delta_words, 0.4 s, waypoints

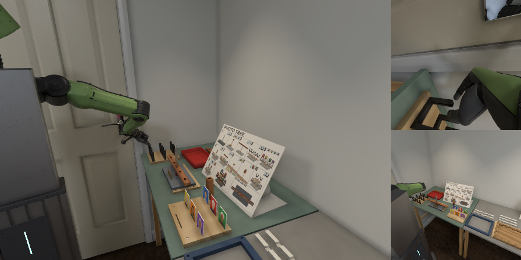R -333 473 1334, 67 71 24, -34 1 94, 13, tips 15 27 124, 15 66 125, 7 43 74, -10 40 66. Base. Camera 558, -1 28 96, 100 3 0

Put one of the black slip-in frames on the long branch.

R down 14t500500500i500500500m500500500r500500500
